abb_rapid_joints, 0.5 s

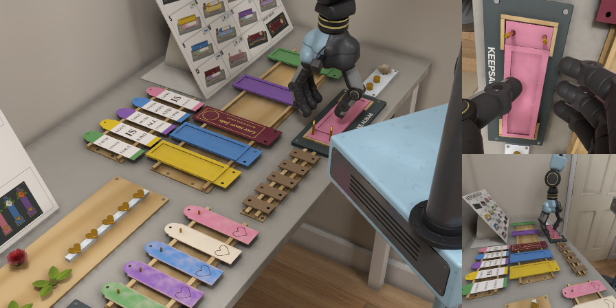R joints -1 30 3 135 -4 16 -31, 504 27 55, -1 1 -100, 79 61 0, 40, tips 0 -32 176, 30 31 178, 0 31 178, -30 31 178. Torso joints 516. Camera -551 719 853, 73 -33 -60, -41 -91 -1
MoveAbsJ [-0.7,29.6,2.9,135.2,-4.1,15.8,-30.5], vmax, fine, tool0;
g_MoveTo 40.0;
Set_thumb [0.0,-32.5,175.9];
Set_index [30.3,30.5,178.4];
Set_middle [0.0,30.8,177.9];
Set_ring [-30.3,30.6,178.1];
Set_torso [515.9];

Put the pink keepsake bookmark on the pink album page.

MoveAbsJ [-4.5,34.9,11.1,121.4,-14.0,25.4,-48.5], vmax, fine, tool0;
g_MoveTo 22.0;
Set_thumb [0.0,-23.2,175.8];
Set_index [30.3,20.5,178.4];
Set_middle [0.0,20.9,177.9];
Set_ring [-30.3,21.1,178.1];
